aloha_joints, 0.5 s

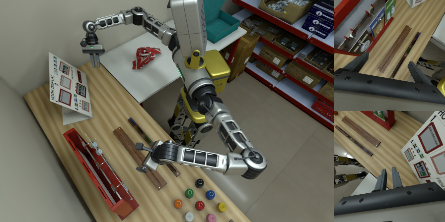R joints 107 58 -100 78 -58 78 -56, 523 -291 325, 14 48 -87, 96 -28 0, 15. L joints 37 101 -26 121 -67 67 -20, 376 333 328, 36 -36 -86, -71 -71 0, 110. Torso joints 475. Base. Camera 382 631 1147, -16 -51 -84, -96 29 1
[0.641, 1.755, -0.445, 2.115, -1.162, 1.166, -0.351, 1.00, 1.860, 1.017, -1.751, 1.354, -1.005, 1.369, -0.982, 0.14, 0.475, 0.000, 0.000, 0.000]

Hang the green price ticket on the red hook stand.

[0.616, 1.719, -0.423, 2.129, -1.217, 1.165, -0.279, 0.97, 1.860, 1.016, -1.751, 1.352, -1.005, 1.370, -0.983, 0.14, 0.475, 0.000, 0.000, 0.000]
